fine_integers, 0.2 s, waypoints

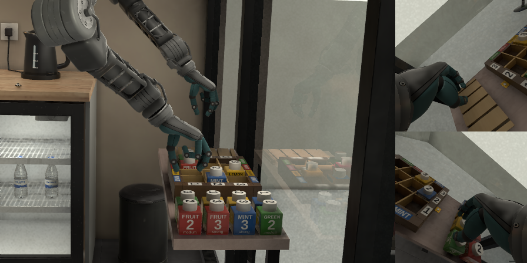R 263 -245 130, 9 0 -100, 100 0 9, 42, tips 15 18 125, 24 76 126, 7 76 125, -10 40 66. L 355 290 165, 0 0 -100, -98 19 0, 20, tips 15 -29 124, 24 -64 125, 6 -64 125, -10 -40 66. Base. Camera 116 -1829 582, 10 97 -22, 99 -10 4
26309,-24461,12998,21748,21795,917,4232,1453,1831,12474,2416,7555,12551,652,7570,12522,-975,4004,6584,35472,28964,16468,-20040,24168,-2,2015,1498,-2926,12410,2402,-6432,12519,592,-6450,12494,-992,-4009,6581,0,0,0

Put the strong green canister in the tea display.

26091,-28035,11898,21670,21901,875,4247,1465,1814,12473,2413,7561,12549,649,7576,12519,-976,3985,6542,35500,28995,16499,-20035,24158,7,2050,1496,-2936,12410,2404,-6426,12521,542,-6456,12492,-994,-4008,6591,-2,8,0
